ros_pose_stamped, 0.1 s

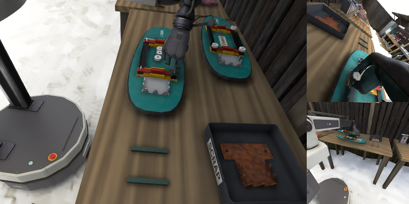R 773 -84 919, 1 0 -100, -21 -98 0, 19, tips 16 30 122, 24 63 123, 7 66 123, -8 28 64, -17 31 56. Base. Camera 705 -640 1338, 1 68 -73, 99 10 10
pose: {position: {x: 0.7732, y: -0.0842, z: 0.9186}, orientation: {x: 0.995, y: -0.103, z: 0.003, w: 0.000}}
gripper: {position: 0.0190}
thumb: {thumb_x: 0.0157, thumb_y: 0.0303, thumb_z: 0.1219}
index: {index_x: 0.0242, index_y: 0.0627, index_z: 0.1229}
middle: {middle_x: 0.0066, middle_y: 0.0659, middle_z: 0.1229}
ring: {ring_x: -0.0077, ring_y: 0.0283, ring_z: 0.0641}
little: {little_x: -0.0167, little_y: 0.0313, little_z: 0.0562}
base: {forward: 0.0000, left: 0.0000, turn_left: 0.000}

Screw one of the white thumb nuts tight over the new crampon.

pose: {position: {x: 0.7730, y: -0.0848, z: 0.9192}, orientation: {x: 0.971, y: -0.238, z: -0.002, w: 0.002}}
gripper: {position: 0.0039}
thumb: {thumb_x: 0.0165, thumb_y: 0.0441, thumb_z: 0.1175}
index: {index_x: 0.0227, index_y: 0.0562, index_z: 0.1219}
middle: {middle_x: 0.0056, middle_y: 0.0582, middle_z: 0.1208}
ring: {ring_x: -0.0079, ring_y: 0.0284, ring_z: 0.0634}
little: {little_x: -0.0159, little_y: 0.0310, little_z: 0.0577}
base: {forward: 0.0001, left: 0.0000, turn_left: 0.000}
